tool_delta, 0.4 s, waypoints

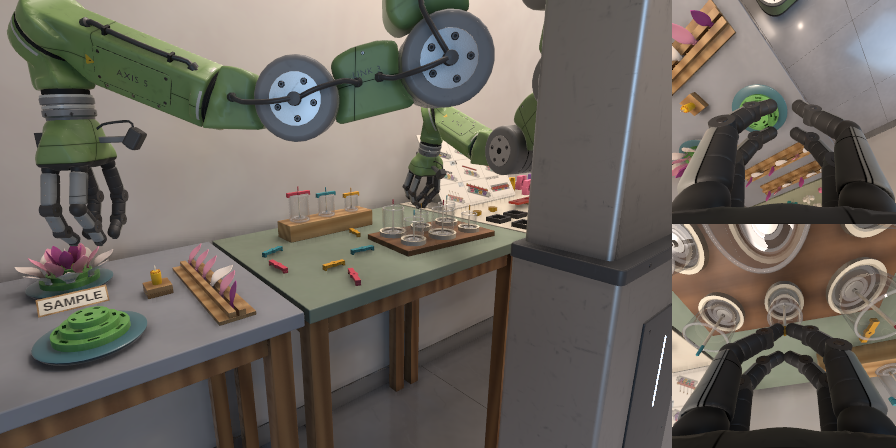R 233 253 1176, -11 95 28, -94 -2 -33, 0, tips 18 -7 147, 18 10 147, -18 7 146, -18 -7 146. L -336 142 537, 0 100 0, -5 0 -100, 16, tips 18 16 146, 18 -16 146, -18 -16 146, -18 16 146. Base. Camera 1149, -1 26 97, 100 4 0

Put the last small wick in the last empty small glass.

R501499502500500500499t500502499i500497499m500499500r500501500 L500500500500500500501i500499500m500499500r500501500 B500500500
